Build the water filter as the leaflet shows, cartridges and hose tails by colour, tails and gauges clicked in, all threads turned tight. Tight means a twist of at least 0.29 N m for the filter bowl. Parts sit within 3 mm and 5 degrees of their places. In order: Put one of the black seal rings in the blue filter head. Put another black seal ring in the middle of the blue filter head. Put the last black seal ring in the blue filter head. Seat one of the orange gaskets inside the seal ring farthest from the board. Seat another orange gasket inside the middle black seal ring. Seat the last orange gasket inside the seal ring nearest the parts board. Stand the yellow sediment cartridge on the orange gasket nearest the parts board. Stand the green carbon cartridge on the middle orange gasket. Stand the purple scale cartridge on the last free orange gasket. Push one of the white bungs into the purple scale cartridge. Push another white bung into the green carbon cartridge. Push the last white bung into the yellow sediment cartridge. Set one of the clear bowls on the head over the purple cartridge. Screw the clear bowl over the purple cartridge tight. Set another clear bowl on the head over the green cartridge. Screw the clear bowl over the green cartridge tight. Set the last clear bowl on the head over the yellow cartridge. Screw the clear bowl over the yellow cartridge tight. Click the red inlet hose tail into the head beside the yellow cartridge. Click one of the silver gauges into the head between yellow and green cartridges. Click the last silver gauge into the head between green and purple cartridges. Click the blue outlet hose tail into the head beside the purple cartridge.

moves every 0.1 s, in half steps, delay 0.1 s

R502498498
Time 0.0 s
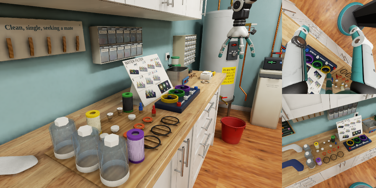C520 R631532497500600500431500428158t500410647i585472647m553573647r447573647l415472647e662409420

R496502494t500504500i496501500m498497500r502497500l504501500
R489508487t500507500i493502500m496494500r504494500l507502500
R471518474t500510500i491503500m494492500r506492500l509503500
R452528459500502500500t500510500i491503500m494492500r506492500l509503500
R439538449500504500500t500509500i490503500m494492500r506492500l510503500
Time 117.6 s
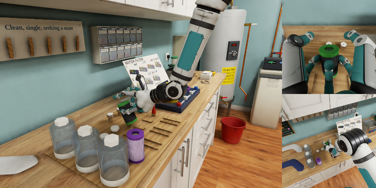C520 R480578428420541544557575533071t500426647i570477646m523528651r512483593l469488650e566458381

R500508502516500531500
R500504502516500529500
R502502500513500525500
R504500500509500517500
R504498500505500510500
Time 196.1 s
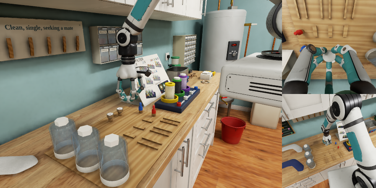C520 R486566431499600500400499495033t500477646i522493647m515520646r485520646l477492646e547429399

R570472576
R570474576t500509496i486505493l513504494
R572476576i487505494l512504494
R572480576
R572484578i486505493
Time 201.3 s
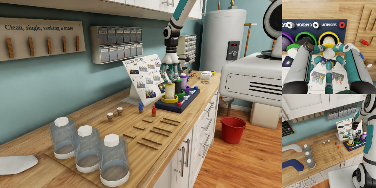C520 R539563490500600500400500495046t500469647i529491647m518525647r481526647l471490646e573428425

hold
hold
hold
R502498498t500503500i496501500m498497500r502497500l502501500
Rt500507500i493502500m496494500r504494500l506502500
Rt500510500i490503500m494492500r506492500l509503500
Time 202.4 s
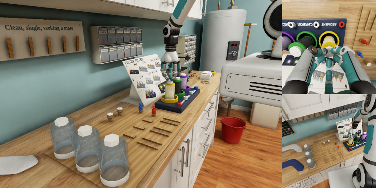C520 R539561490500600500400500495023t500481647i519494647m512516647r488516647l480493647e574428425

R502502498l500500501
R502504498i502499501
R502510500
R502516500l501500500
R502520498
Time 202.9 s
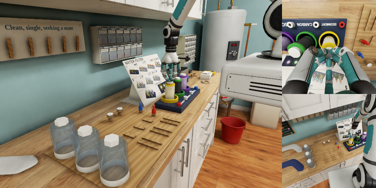C520 R539563490500600500400500495020t500482647i517495646m511514647r489515647l482494647e573429426

R502524496m500501500
R502526496i501500501
R502528496l498500501
R504530496t500501500i503499502m501503502l497500501
R502532496l496500502
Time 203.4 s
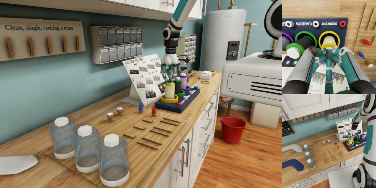C520 R539564490499600501400499495018t500481647i515495645m510513645r490513645l485495645e573430427

Rt500501500i504499503r498502502
Ri505498503l495499502
Ri506498503m501504503r498503502
Rt500502500r498503503l494499503
Ri507498504m502504503r497504503
Rm502505503l494499503
Ri507498504l494499503
Ri508497504m502505503r496505503
R502526496t500499499i511496504m504508503r495507503l491498503
R502512496t500495499i516494504m507511504r492511503l486496503
R502496496t500490500i521493504m510516504r489515503l482495503
R502482496t500488500i524492503m512519503r486518502l480494502
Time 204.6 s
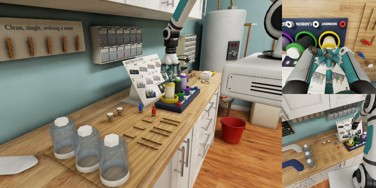C520 R539564490500600500400500495022t500480646i518494646m511515646r489515646l481494646e573430427

R502468494t500488500i519493500m511516500r493509499l491497499
R499446488t500492500i504499498m504504498r498503498l498498498
R493436474i496501498m500498498r501499499l502500499
R481444453i494502499m498496499
R470460432
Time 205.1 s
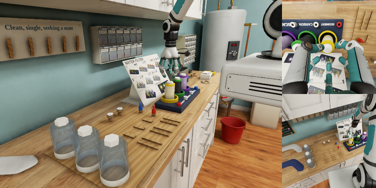C520 R538554487500600500400500495057t500465646i538488647m522531647r479529647l466489647e575424420

R463476414
R459488404
R457494402
R457498402
R457502402
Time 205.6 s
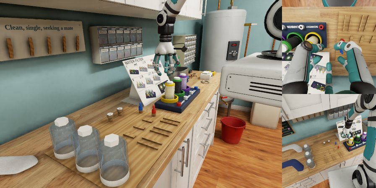C520 R527548464500600501400500495055t500465646i534489647m521529647r479529647l467489647e574416406

R457504402
R457504404
R457504404
R457506404
R457506404
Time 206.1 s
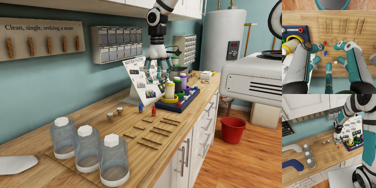C520 R514549437500600501400500495055t500465646i534489647m521529647r479529647l467489647e571413395

R459506402
R459506402
R459508404
R459508404
R457508404
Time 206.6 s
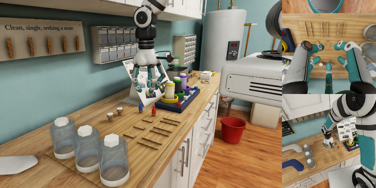C520 R502551410500600501400500495055t500465646i534489647m521529647r479529647l467489647e566413386

R457508404
R459508404
R459508404
R457508404
R457508404
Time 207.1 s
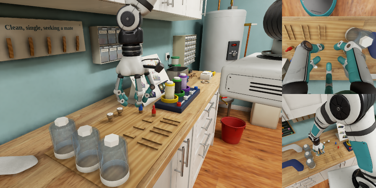C520 R489554383500600501400500495055t500465646i534489647m521529647r479529647l467489647e558416376

R459508406
R463506410
R468506424
R475504443
R484502461
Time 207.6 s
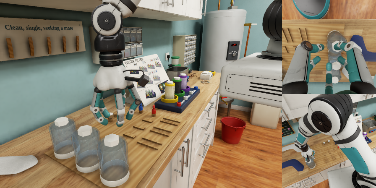C520 R478556359500600501400500495055t500465646i534489647m521529647r479529647l467489647e550421366

R493500478
hold
R502498498
hold
hold
hold
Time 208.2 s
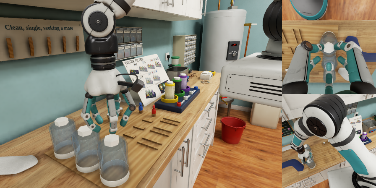C520 R475557353500600500400500495055t500465646i534489647m521529647r479529647l467489647e548423364

hold
R504498502
hold
R504498502
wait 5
R504508500500502500500
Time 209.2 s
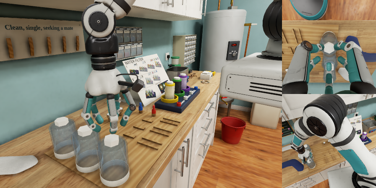C520 R475557353500600500400500495055t500465646i534489647m521529647r479529647l467489647e548423364

R504518500500504500500
R504528500500506500500
R502534500500508500500
R502538500
R502536500
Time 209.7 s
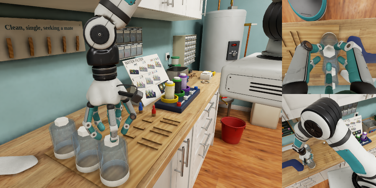C520 R475564353500600500400500500055t500465646i534489647m521529647r479529647l467489647e544426363

R504526500
R504514500
hold
hold
R502498500
hold
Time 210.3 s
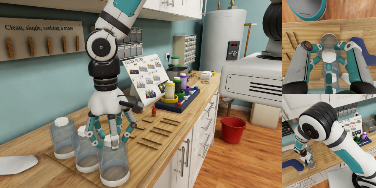C520 R475570353500600500400500500055t500465646i534489647m521529647r479529647l467489647e541429363

Rt500501500i498501500m499498500r501498500l502501500
Rt500505500i495502500m497496500r503496500l505502500
Rm497496500r503496500l505502500
Rt500505500i495502500m497496500r503496500l506502500
Rt500505500i495502500m497496500r503496500l506502500
Rt500504500i495502500m497496500r503496500l506502500
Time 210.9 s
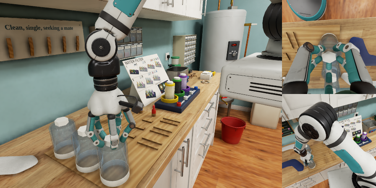C520 R475569353500600500400500500044t500470646i529491647m518524647r482524647l473491647e541429363

Rt500505500i495501500m497495500r504495500l506502500
Rt500505500i495501499m500499499r501499499l501500499
Rt500501500i498501499m498498499r502498499l503501499
Rt500508496i486505493m490487493r509488493l515505492
Rt500516491i475508486m483477486r516478486l527508485
Rt500522487i468510479m479472479r521472479l533511478
R504496500
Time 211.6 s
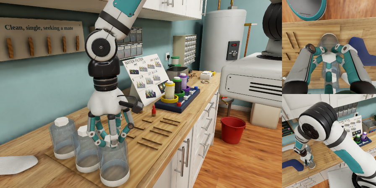C520 R475570353500600500400500500035t500476646i524492646m516521647r484520647l477492647e541429363

R502484500i470510480r521474480
R504468502
R509448513
R519434527
R531432550
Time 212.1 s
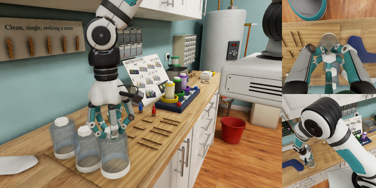C520 R476562355500600500400500500034t500476646i523493646m516521647r484520646l477492646e545426364

R542438570
R548450583
R549460587
R549464587
R549466589500498500500
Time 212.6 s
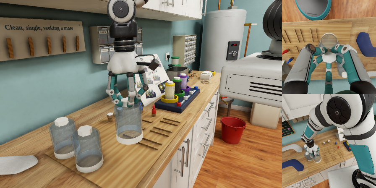C520 R487548375500600500400500500034t500476646i523493646m516521647r484520646l477492646e560415372

R549470591
R551472591m478475479r521475479
R551472591
R549472593502498500500
R549474593
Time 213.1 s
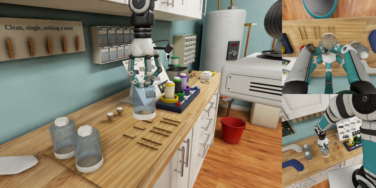C520 R501540400500600499400499499034t500476646i523493646m516521646r484520646l477492646e573409379

R549476593502498498500
R549476593
R549476595
R549478595502498500500
R549480595r522475479l531512479
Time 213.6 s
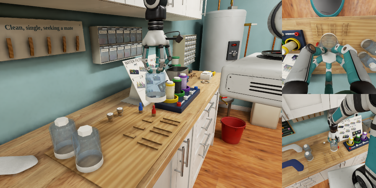C520 R514534426500600499400500497034t500476646i523493646m516521646r484520646l477492646e581408384

R549480595
R549482593
R549482595500498500500
R549484595
R549486595502498498500
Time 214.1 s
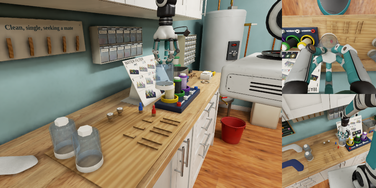C520 R527530452499600499400499496034t500477646i523493646m516521646r484520646l477493646e584408390

R549486595
R551488595
R551490595
R549492593
R549492593
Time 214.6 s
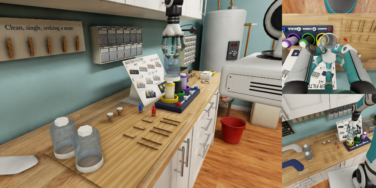C520 R540527478500600499400500495034t500477645i523493646m516521646r484520646l477493646e584411401

R549496593m477475479r523476479
R549498595
R549500593
R549502593
R547504593
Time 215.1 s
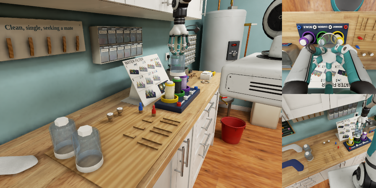C520 R553527504500600499400500495034t500477645i523493646m516521647r485520646l477493646e584418417

R547506593
R547506591
R545508587
R538506574
R531506558
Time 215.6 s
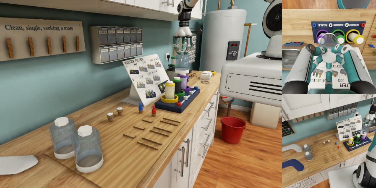C520 R566530529500600499400500495034t500477645i523493646m516521647r485520646l477493646e587432434

R522502537m476476479
R513500521
hold
hold
R500496496
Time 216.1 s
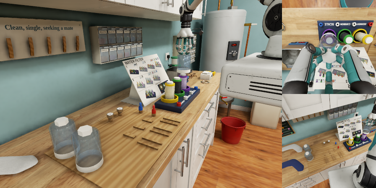C520 R570531537500600500400500495034t500477645i523493646m516521647r484521646l477493646e588439441

hold
hold
R500496498
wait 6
R498496494
hold
Rt500519489i471510481r524476479l530512480
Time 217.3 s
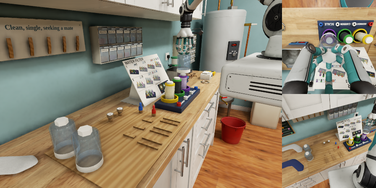C520 R569531537500600500400500495034t500477645i523493646m516521647r484521646l477493646e588439441

hold
hold
R500510496
R500528492504498502500
R503552488510498503500
R503568482516500503500
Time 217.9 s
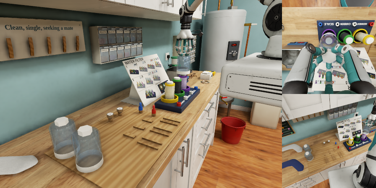C520 R569534537500600501400500494034t500477645i523493646m516521647r485521646l477493646e588439441

R503578484514500503500m475477479
R501574490508500500500
R500558494504500500500
R500540496
R502520498
